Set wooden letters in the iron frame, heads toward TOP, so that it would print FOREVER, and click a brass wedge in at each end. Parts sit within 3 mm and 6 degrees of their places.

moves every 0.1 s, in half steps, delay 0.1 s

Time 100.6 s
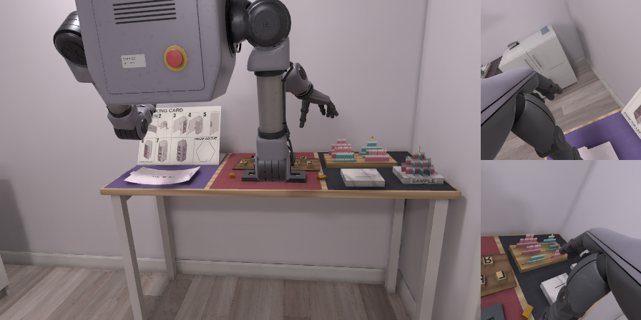C517 R569553535507595532584477549096t515488623i526605624m505606625r484606622l460602603e524566450 L381553590501599517600500494096t515512623i526395624m505394625r484394622l460398603e411545509

hold
R500496500 L500496500
R500484500e500484500 L500484500e500484500
R500466500e500466500 L500466500e500466500
R500452500e501454502 L501452502e500454500
R500444500e500454508 L500444500e499450504
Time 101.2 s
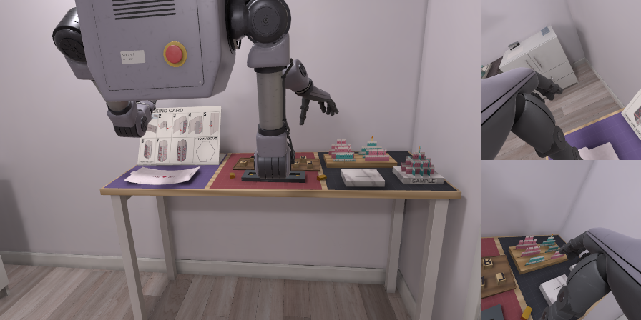C517 R569549535507595532584477549096t515488623i526605624m505606625r484606622l460602603e524563451 L381549590501599517600500494096t515512623i526395624m505394625r484394622l460398603e411542509

R500450500e500454506 L500450500e501454502
R500454500e501456502 L500454500e500454500
R500458500e500456500 L500458500e500456500
R500458500e500456500 L500458500e500456500
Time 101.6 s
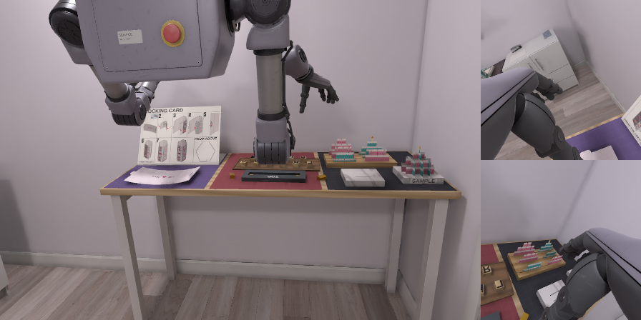C517 R569539535507595532584477549096t515488623i526605624m505606625r484606622l460602603e524554452 L381539590501599517600500494096t515512623i526395624m505394625r484394622l460398603e411532510

R501456502e500456500 L500456500e500456500
R500462500e499458496 L500460500e499458498
R500470500e499458490 L500468500e501460496
R500486500e499474490 Le501478496
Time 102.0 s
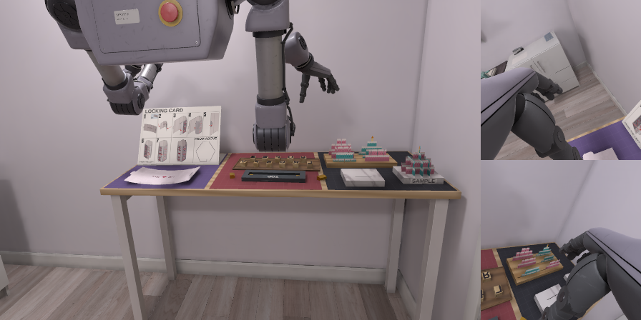C517 R569530535507595532584477549096t515488623i526605624m505606625r484606622l460602603e524545452 L381530590501599517600500494096t515512623i526395624m505394625r484394622l460398603e411523510

hold
hold
hold
hold
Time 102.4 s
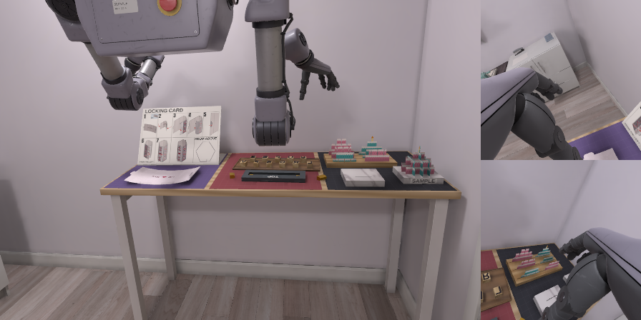C517 R569528535507595531584477549096t515488623i526605624m505606625r484606622l460602603e524542450 L381528590501599517600500494096t515512623i526395624m505394625r484394622l460398603e411521509

hold
B500500497
B500501490
B501502482
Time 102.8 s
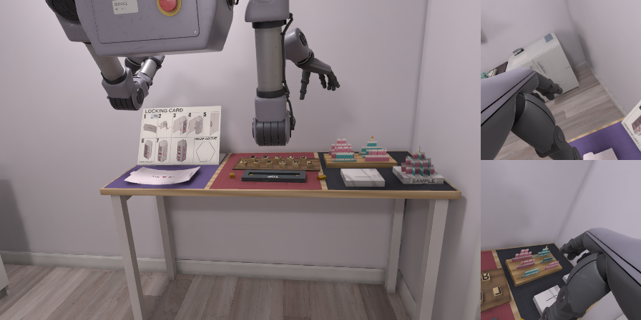C517 R570528535507595532585477548096t515488623i526605624m505606625r484606622l460602603e524542450 L382528590501599517600500493096t515512623i526395624m505394625r484394622l460398603e411521509

B502503474
B502504467
B502505459
B502506452
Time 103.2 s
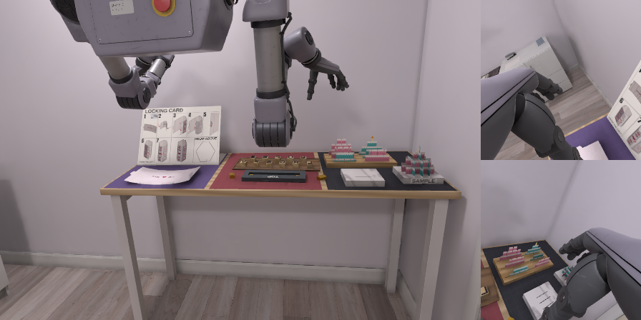C517 R576528527510595531588477541096t515488623i526605624m505606625r484606622l460602603e524542447 L394528597502599517599500486096t515512623i526395624m505394625r484394622l460398603e415521513

B503506446
B503507440
B504507435
B504508429
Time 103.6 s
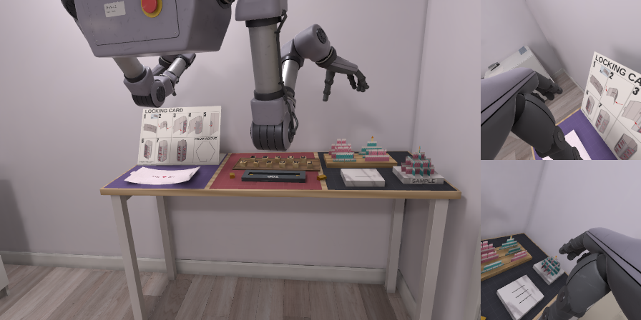C517 R587528510515595529594477527096t515488623i526605624m505606625r484606622l460602603e523542439 L418528608505599516595500470096t515512623i526395624m505394625r484394622l460398603e426520522

B504508423
B504509420
B505509419
B505510414
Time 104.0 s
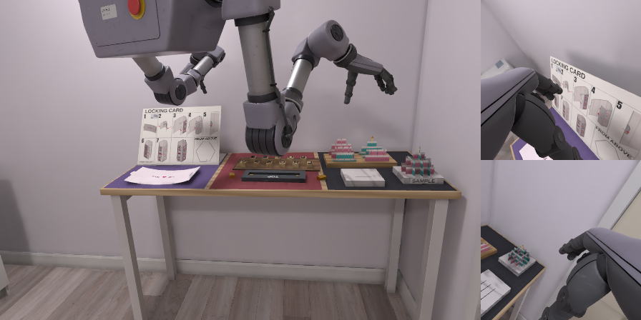C517 R598528483520595525597477506096t515488623i526605624m505606625r484606622l460602603e520542429 L455528616508599514587500450096t515512623i526395624m505394625r484394622l460398603e442520530

B505510414
B505510413
B505510412
B505509413
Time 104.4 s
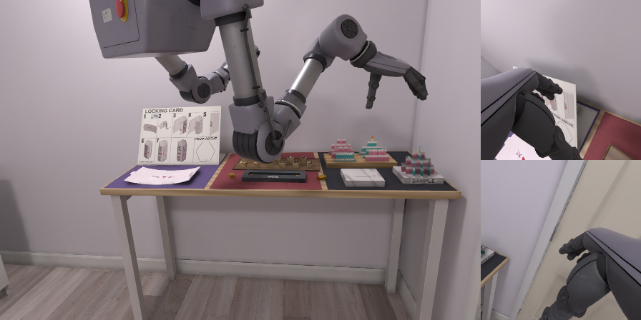C517 R603528452526595519596477482096t515488623i526605624m505606625r484606622l460602603e514542418 L497528616511599512571500430096t515512623i526395624m505394625r484394622l460398603e464520536

B505509412
B505509415
B505509417
B504509420
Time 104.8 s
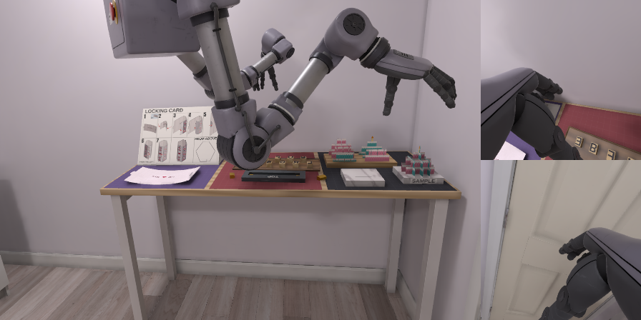C517 R600528420530595512588477459096t515488623i526605624m505606625r484606622l460602603e506542409 L538528606514599509552500415096t515512623i526395624m505394625r484394622l460398603e486520536

B504509424
B504508429
B504507435
B503507440
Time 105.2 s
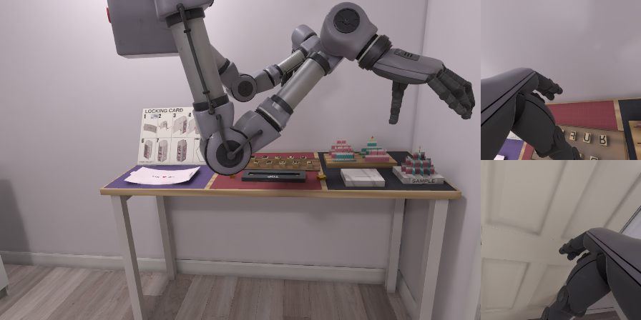C517 R591528394532595506577477441096t515488623i526605624m505606625r484606622l460602603e496542404 L569528589516599506533500406096t515512623i526395624m505394625r484394622l460398603e504520531

B502506446
B502505453
B502504460
B502504467
